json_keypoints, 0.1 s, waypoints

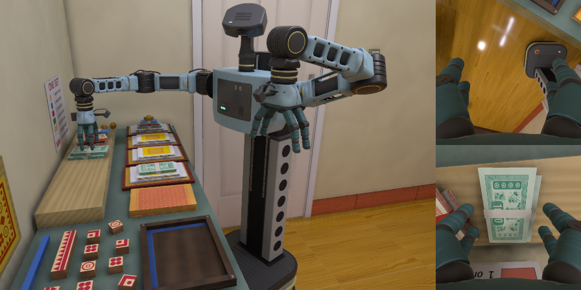R 578 -339 55, 0 0 -100, 48 88 0, 90, tips 19 -53 131, 19 53 131, -19 53 131, -19 -53 131. L 367 435 235, 0 0 -100, 0 -100 0, 112, tips 19 66 131, 19 -66 131, -19 -66 131, -19 66 131. Base. Camera 933 881 472, -60 -72 -34, -77 64 1
{"right": {"points": [578.3, -338.6, 174.8, 552.0, -387.3, 55.0, 604.4, -290.4, 54.7], "thumb": [18.6, -53.3, 130.9], "index": [18.6, 53.0, 130.9], "middle": [-18.6, 53.0, 131.0], "ring": [-18.6, -53.0, 130.9]}, "left": {"points": [367.3, 435.4, 355.1, 367.1, 369.3, 235.3, 367.1, 501.0, 235.0], "thumb": [18.6, 66.1, 131.0], "index": [18.6, -66.1, 131.0], "middle": [-18.6, -66.1, 131.0], "ring": [-18.6, 66.1, 131.0]}, "base": [0.0, 0.0, 0.000]}

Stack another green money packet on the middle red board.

{"right": {"points": [576.9, -340.8, 147.4, 550.2, -389.3, 27.2, 604.1, -291.2, 27.7], "thumb": [18.6, -53.9, 130.8], "index": [18.6, 54.3, 130.8], "middle": [-18.6, 54.3, 131.0], "ring": [-18.6, -53.7, 130.9]}, "left": {"points": [366.9, 434.4, 355.6, 366.8, 368.3, 235.7, 366.9, 500.0, 235.5]}, "base": [-0.1, -0.3, 0.000]}
